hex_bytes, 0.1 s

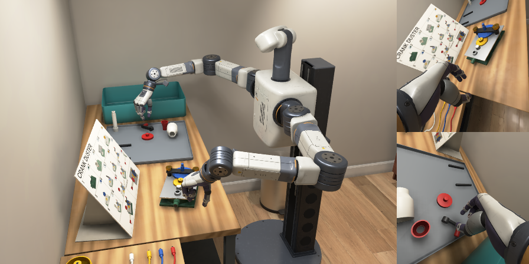R -293 844 1844, 4 100 -2, -60 1 -80, 13, tips 15 27 124, 15 66 126, 6 43 74, -10 40 66, -21 39 60. L -20 794 1059, 0 100 0, 78 0 -63, 40, tips 15 -20 124, 23 -75 125, 6 -75 125, -10 -41 65, -22 -39 59. Base. Camera 926, -1 45 89, 100 2 0

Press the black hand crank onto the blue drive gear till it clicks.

7F67FC837800800800DF480080080080080080080080080080080080080080080080080080080080080094B800800800800800800800800800800800800800800800800800800
